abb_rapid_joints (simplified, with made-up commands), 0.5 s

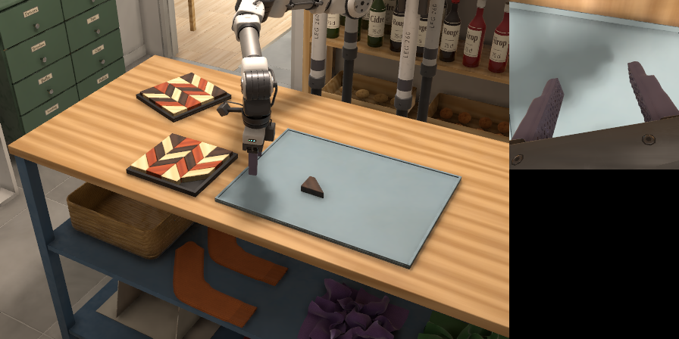R joints 28 103 -108 68 -72 85 105, 858 31 76, -7 -8 -99, -93 -36 10, 64. Torso joints 626. Base. Camera 2057 756 1009, -71 -43 -56, -51 86 -2
MoveAbsJ [27.6,103.2,-108.4,68.1,-72.0,84.6,105.0], v10, fine, tool0;
g_MoveTo 63.9;
Set_torso [626.4];
Set_base [0.0,0.0,0.0];

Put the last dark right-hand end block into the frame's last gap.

MoveAbsJ [22.0,105.7,-109.7,79.8,-72.5,77.8,140.3], v300, fine, tool0;
Set_base [0.0,0.2,0.0];
